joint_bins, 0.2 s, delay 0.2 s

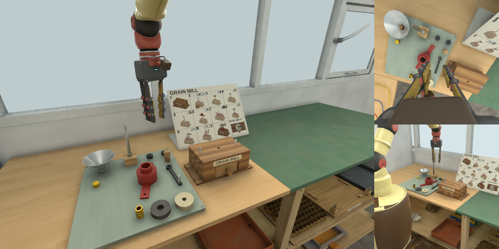R joints 12 39 12 71 0 58 -14, 730 -151 230, -1 0 -100, 3 -100 0, 34. Torso joints 342. Base. Camera 231 163 428, 68 -63 -38, -69 -73 -2

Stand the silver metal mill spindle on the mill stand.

122 151 118 100 129 144 154 66 128 128 128 128
